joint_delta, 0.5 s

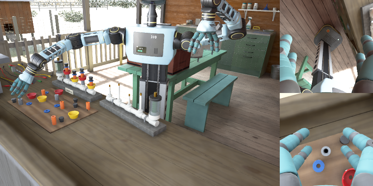R joints 61 74 -72 70 -124 46 -42, 570 -638 965, 51 -41 -76, -62 -78 0, 56, tips 18 -36 131, 19 36 131, -19 36 131, -19 -36 131. L joints 160 72 -124 111 -60 115 -11, 349 339 1254, 0 0 -100, 64 -77 0, 112, tips 19 66 131, 19 -66 131, -19 -66 131, -19 66 131. Torso joints 752. Base. Camera 1413 355 1465, -88 -27 -40, -31 95 3

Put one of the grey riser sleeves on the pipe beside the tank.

R516487429484493456539466t500515499i500484499m500484499r500516499 L501497501496502502499500 T497 B500500500
